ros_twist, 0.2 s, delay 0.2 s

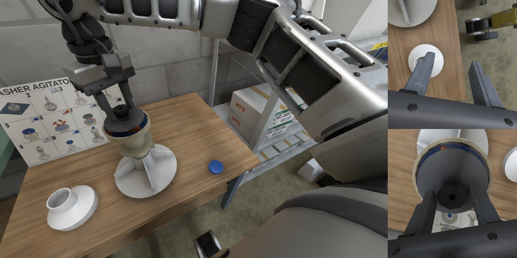R 451 -3 299, 0 0 -100, -50 87 0, 44. L 340 216 319, -12 -32 -94, -93 36 0, 46. Base. Camera 112 -37 517, 63 -32 -71, -45 -89 0

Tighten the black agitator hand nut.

right_twist: {linear: {x: 0.000, y: 0.000, z: 0.000}, angular: {x: 0.00, y: 0.00, z: -0.09}}
right_gripper: {position: 0.000}
left_twist: {linear: {x: 0.000, y: 0.000, z: 0.000}, angular: {x: 0.00, y: 0.00, z: 0.00}}
left_gripper: {position: 0.046}
cmd_vel: {linear: {x: 0.000, y: 0.000}, angular: {z: 0.00}}
